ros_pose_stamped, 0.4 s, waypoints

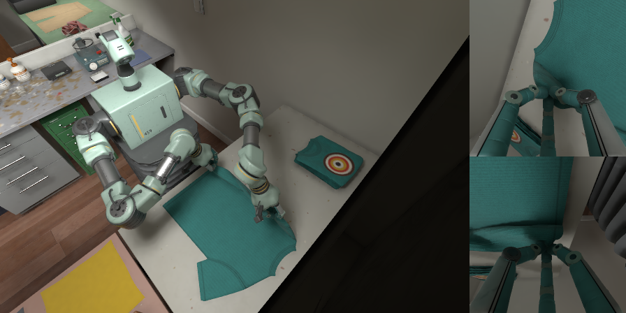R 351 90 79, 0 43 -90, -86 45 22, 0, tips 0 -12 146, 4 3 148, -6 1 149. L 698 83 114, 36 15 -92, -42 -86 -30, 3, tips 0 11 144, 7 -3 142, -8 -4 143. Base. Camera 896 -237 901, -48 39 -78, 69 72 -6
right_pose: {position: {x: 0.3506, y: 0.0900, z: 0.0786}, orientation: {x: -0.486, y: 0.845, z: 0.192, w: 0.112}}
right_gripper: {position: 0.0000}
right_thumb: {thumb_x: 0.0000, thumb_y: -0.0115, thumb_z: 0.1463}
right_index: {index_x: 0.0035, index_y: 0.0033, index_z: 0.1484}
right_middle: {middle_x: -0.0057, middle_y: 0.0008, middle_z: 0.1487}
left_pose: {position: {x: 0.6980, y: 0.0828, z: 0.1140}, orientation: {x: -0.950, y: 0.240, z: -0.162, w: 0.119}}
left_gripper: {position: 0.0026}
left_thumb: {thumb_x: 0.0000, thumb_y: 0.0114, thumb_z: 0.1437}
left_index: {index_x: 0.0068, index_y: -0.0033, index_z: 0.1422}
left_middle: {middle_x: -0.0082, middle_y: -0.0037, middle_z: 0.1428}
base: {forward: 0.0000, left: 0.0000, turn_left: 0.000}

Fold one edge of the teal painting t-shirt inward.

right_pose: {position: {x: 0.3369, y: 0.0714, z: 0.0748}, orientation: {x: -0.485, y: 0.844, z: 0.200, w: 0.114}}
right_gripper: {position: 0.0508}
right_thumb: {thumb_x: 0.0000, thumb_y: 0.0185, thumb_z: 0.1246}
right_index: {index_x: -0.0356, index_y: -0.0204, index_z: 0.1060}
right_middle: {middle_x: 0.0358, middle_y: -0.0206, middle_z: 0.1054}
left_pose: {position: {x: 0.6996, y: 0.0545, z: 0.1076}, orientation: {x: -0.947, y: 0.236, z: -0.171, w: 0.133}}
left_gripper: {position: 0.0240}
left_thumb: {thumb_x: 0.0000, thumb_y: -0.0115, thumb_z: 0.1278}
left_index: {index_x: -0.0212, index_y: 0.0126, index_z: 0.1172}
left_middle: {middle_x: 0.0207, middle_y: 0.0122, middle_z: 0.1177}
